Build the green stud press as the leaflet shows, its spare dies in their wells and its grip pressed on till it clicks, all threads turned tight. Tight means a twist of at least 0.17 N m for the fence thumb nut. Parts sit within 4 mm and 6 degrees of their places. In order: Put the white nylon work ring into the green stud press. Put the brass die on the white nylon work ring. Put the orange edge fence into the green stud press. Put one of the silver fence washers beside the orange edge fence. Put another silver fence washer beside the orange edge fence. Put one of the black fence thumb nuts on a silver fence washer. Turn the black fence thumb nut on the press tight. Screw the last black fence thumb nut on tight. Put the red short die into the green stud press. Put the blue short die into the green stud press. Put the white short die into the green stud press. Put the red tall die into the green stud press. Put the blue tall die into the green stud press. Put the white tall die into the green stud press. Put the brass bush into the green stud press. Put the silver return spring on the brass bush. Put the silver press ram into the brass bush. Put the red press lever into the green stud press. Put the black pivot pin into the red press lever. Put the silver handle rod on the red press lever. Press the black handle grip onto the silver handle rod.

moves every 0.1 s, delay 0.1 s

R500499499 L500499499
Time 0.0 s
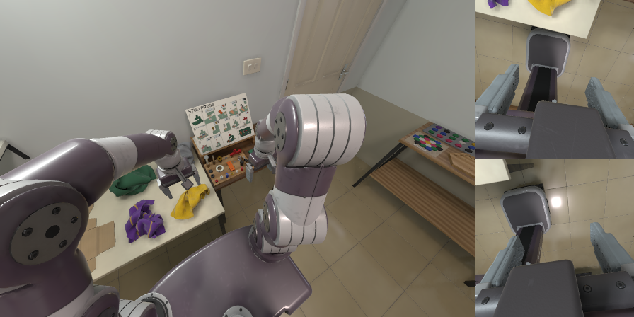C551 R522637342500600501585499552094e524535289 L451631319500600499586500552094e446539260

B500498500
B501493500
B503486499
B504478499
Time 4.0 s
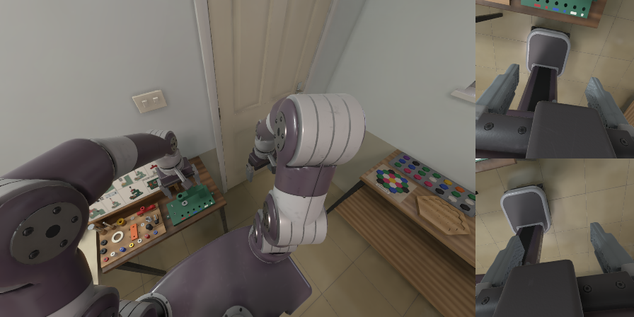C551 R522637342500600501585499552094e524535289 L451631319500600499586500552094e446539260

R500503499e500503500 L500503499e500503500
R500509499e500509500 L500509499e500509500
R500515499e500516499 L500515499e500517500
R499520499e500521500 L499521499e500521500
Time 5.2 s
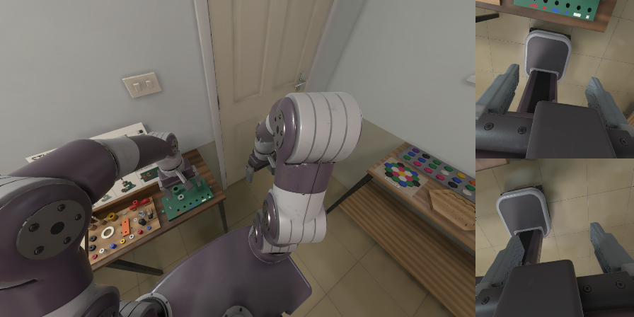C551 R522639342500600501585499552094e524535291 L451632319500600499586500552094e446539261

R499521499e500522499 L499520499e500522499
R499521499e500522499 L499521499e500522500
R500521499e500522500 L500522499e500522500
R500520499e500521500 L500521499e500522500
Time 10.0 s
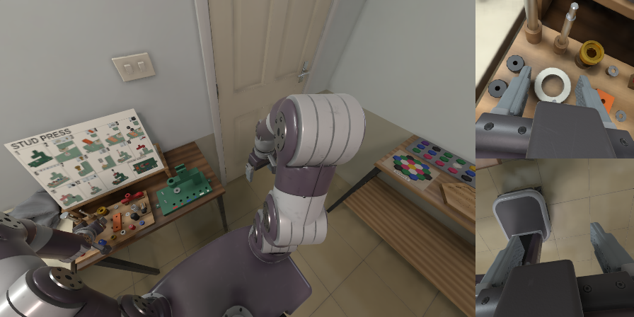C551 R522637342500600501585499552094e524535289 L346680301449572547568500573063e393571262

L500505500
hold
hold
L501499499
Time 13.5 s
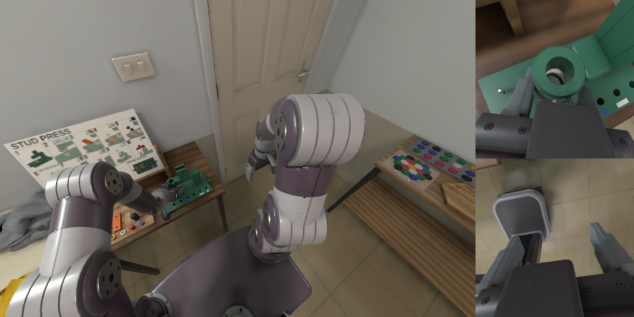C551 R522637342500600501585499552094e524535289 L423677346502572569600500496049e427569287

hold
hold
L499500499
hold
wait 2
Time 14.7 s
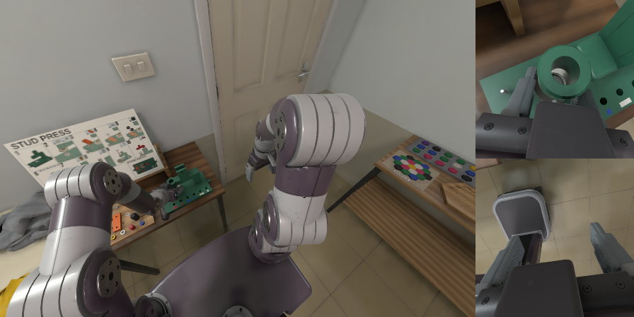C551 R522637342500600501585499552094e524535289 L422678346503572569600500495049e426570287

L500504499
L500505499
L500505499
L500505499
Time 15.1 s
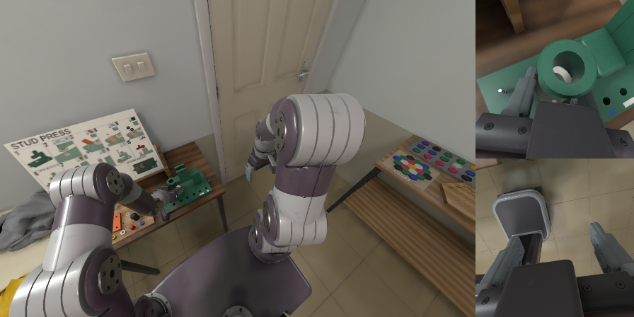C551 R522637342500600501585499552094e524535289 L422680346503572569600500495049e426572288

L500503499
hold
hold
L500500499500500500511
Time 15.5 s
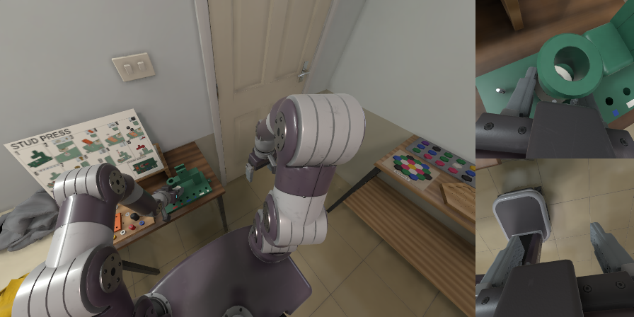C551 R522637342500600501585499552094e524535289 L422681346503572569600500495049e426573289

hold
hold
hold
L500497497
L500493493
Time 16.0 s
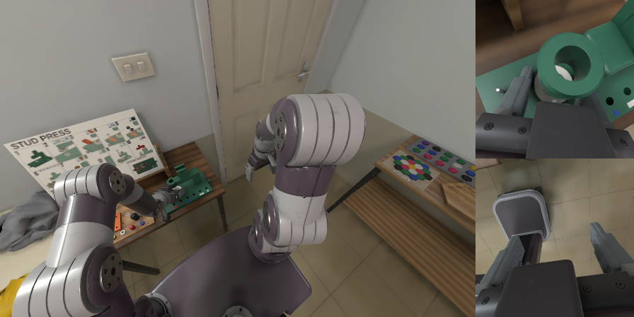C551 R522637342500600501585499552094e524535289 L422681346503572569600500495060e426572288

L497487487501499500500
L493482480502497500500
L484480473503494501494
L472479469506490502500
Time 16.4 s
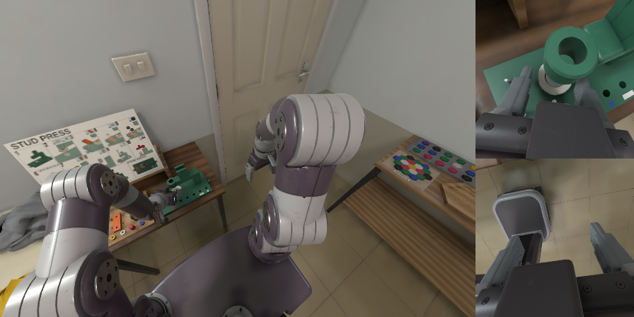C551 R522637342500600500585499552094e524535289 L420676340501571570600500498060e424566282

L463481466508486503490
L460482465509485503500
L459484464509484503495
L458487464509484503500
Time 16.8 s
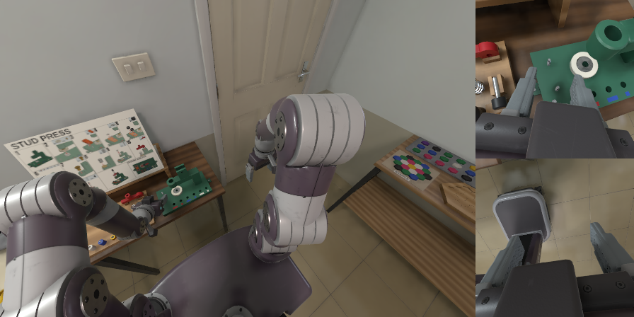C551 R522637342500600500585500552094e524535289 L406668326485563576598503517044e418563273

L457493463509484503495
L457498462509483503500
L458504462509483503494
L458508462509484503500
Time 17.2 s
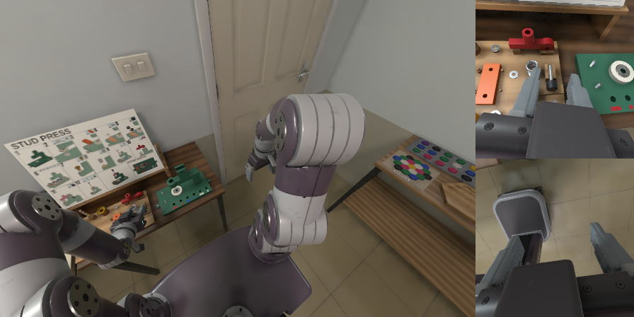C551 R522637342500600501585500552094e524535289 L388666311465552578592503540033e406568265

L459511462508484503496
L461512463508484503500
L468514469507487503500
L477516478505491502500
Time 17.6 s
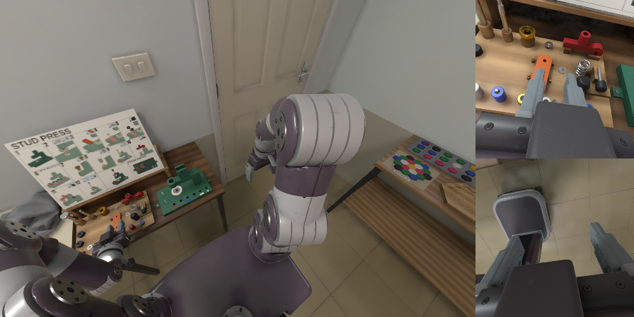C551 R522637342500600501585500552094e524535290 L372670296447541574581500558029e394580256

L487514488502494501500
L495507495501497501500
hold
hold
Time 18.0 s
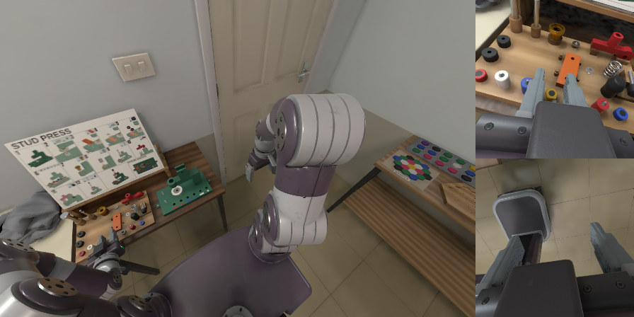C551 R522637342500600501585499552094e524535289 L368675292441538572577500564029e391586254

hold
hold
hold
L501499500
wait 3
L501504500
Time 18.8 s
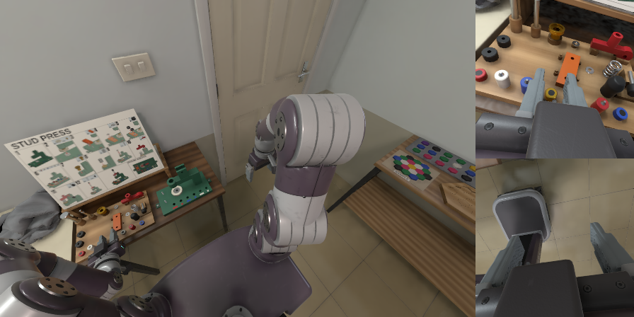C551 R522637342500600501585499552094e524535289 L368675292441538571577500564029e391585255

L501510501
L501512500
L500510500
L500507499
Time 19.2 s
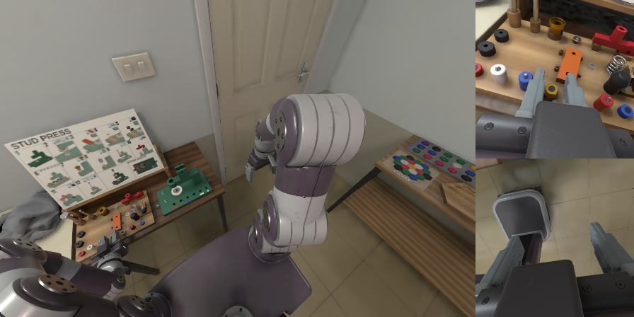C551 R522637342500600501585499552094e524535289 L368679292441538572577500564029e390590256

L501505499
hold
hold
L500499500
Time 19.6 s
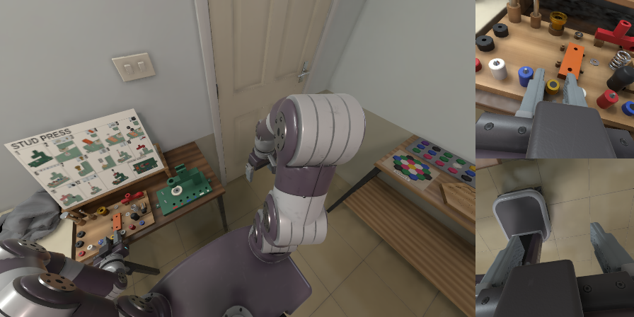C551 R522637342500600501585499552094e524535289 L368681292441538571577500564029e390592256

L500499500500500500481
hold
hold
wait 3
L501491500
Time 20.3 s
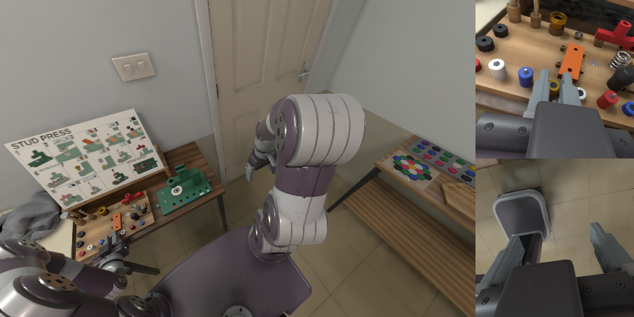C551 R522637342500600501585499552094e524535289 L368681292441538571577500564018e390592256

L501482500
L502473500
Re500501500 L505468502500501500500e509467498
L516465507500504500500
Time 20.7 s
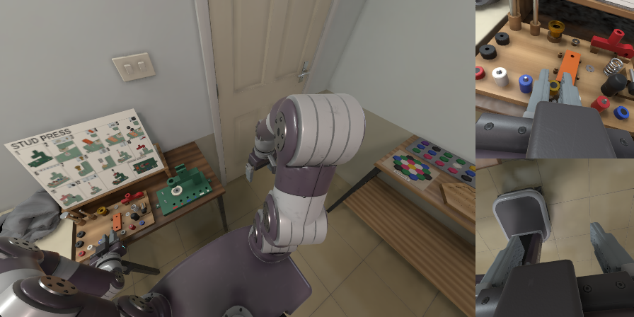C551 R522637342500600501585499552094e524535290 L368673292441538571577500564018e393581255

L529469513500506501500
L540482519501509501500
L547497523501511500500
L549506526501511500500
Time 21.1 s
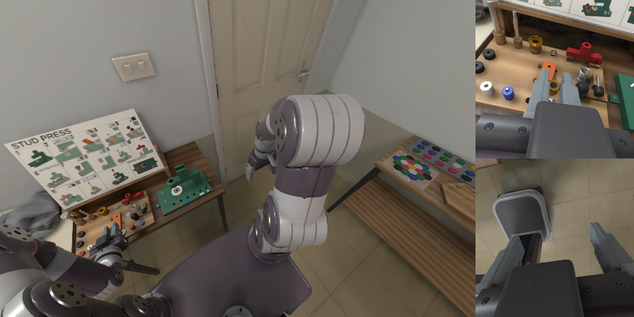C551 R522637342500600501585499552094e524535289 L381663298448538576583500556018e402574262

L548509528500511500500
L545509531500511500500
L542508534500511500500
L538508539500511500500
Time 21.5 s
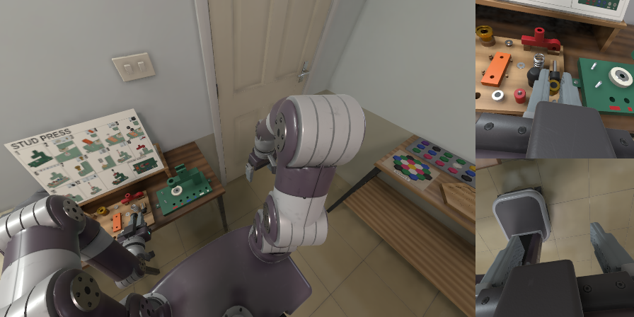C551 R522637342500600501585499552094e524535289 L400667310460538583590500543018e416579277

L534508542500511499500
L531508543500510499500
L528507544500510500500
L526507543500510500500
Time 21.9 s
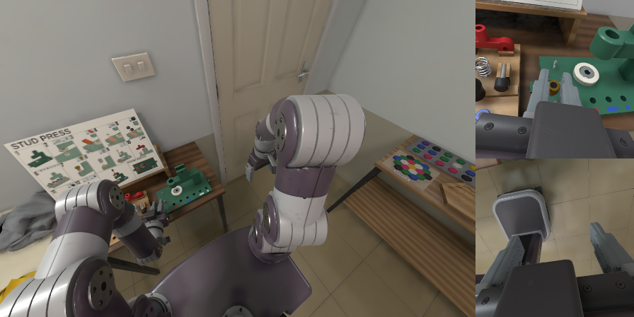C551 R522637342500600501585499552094e524535289 L413670328472538588595500530018e428581286

L523506541500509500500
L516506534500506500500
L508505526500504500500
L502503514
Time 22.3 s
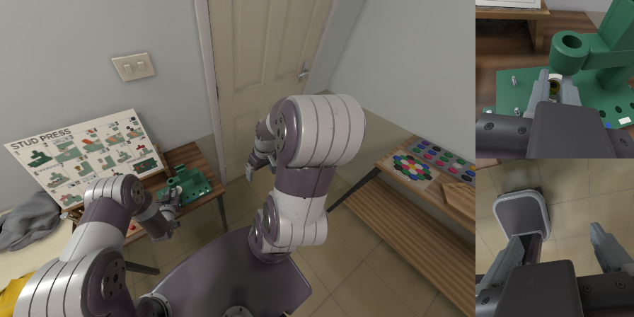C551 R522637342500600501585499552094e524535289 L422673344482537591598500519018e432583290

hold
hold
hold
hold
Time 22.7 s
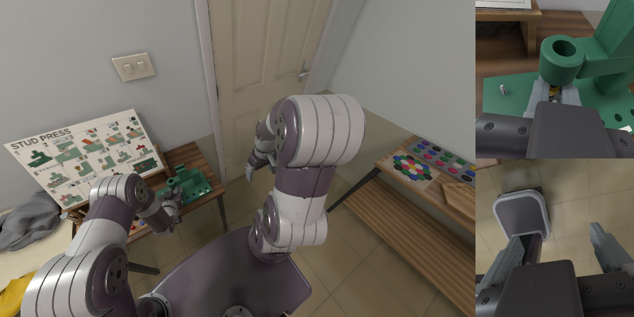C551 R522637342500600501585499552094e524535289 L422674346483537591598500518018e432584290

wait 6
L500500498
L500502498
L500504499
L500504499
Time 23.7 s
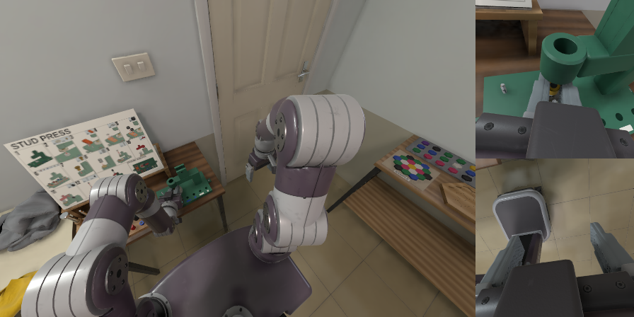C551 R522637342500600501585499552094e524535289 L422675346483537591598500518018e432585291

L500504499
L500504499
L500503499
hold
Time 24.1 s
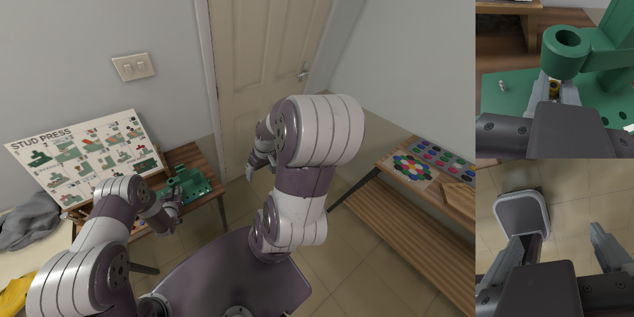C551 R522637342500600501585499552094e524535289 L422677346483537591598500518018e432587291

hold
hold
L500499499500500500510
L500499499500500500507
hold
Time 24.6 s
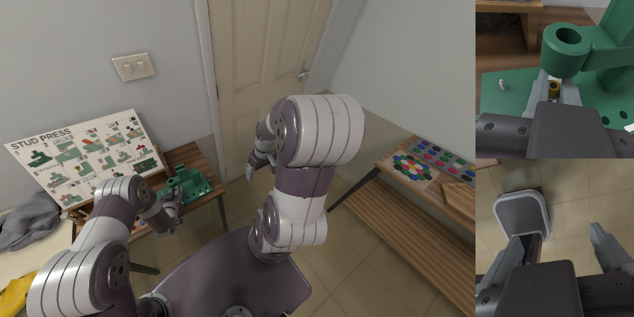C551 R522637342500600501585499552094e524535289 L422677346483538591598500518025e432587291

hold
L500498495
L501496489
L494493484496500503508
